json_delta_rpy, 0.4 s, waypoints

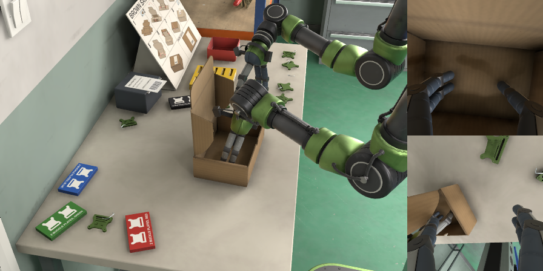R 475 -249 99, 7 42 -90, -37 -83 -42, 126, tips 0 -75 145, 12 74 147, -12 75 147. L 487 -59 21, 25 3 -97, -2 -100 -3, 77, tips 0 49 145, 12 -45 147, -12 -45 146. Base. Camera 278 985 868, 21 -77 -60, -97 -26 -1

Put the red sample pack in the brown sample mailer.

{"right": {"position": {"x": 2.2, "y": -0.3, "z": -2.1}, "rotation": {"roll": 0.0, "pitch": 0.1, "yaw": 0.0}, "thumb": {"thumb_x": 0.0, "thumb_y": -0.2, "thumb_z": 0.0}, "index": {"index_x": 0.0, "index_y": 0.2, "index_z": -0.1}}, "left": {"position": {"x": -1.6, "y": 2.0, "z": -17.4}, "rotation": {"roll": 0.7, "pitch": 0.4, "yaw": -0.1}, "grip": 0.58, "thumb": {"thumb_x": 0.0, "thumb_y": -2.7, "thumb_z": 0.5}, "index": {"index_x": 0.0, "index_y": 3.0, "index_z": 0.0}, "middle": {"middle_x": 0.0, "middle_y": 2.9, "middle_z": 0.7}}}
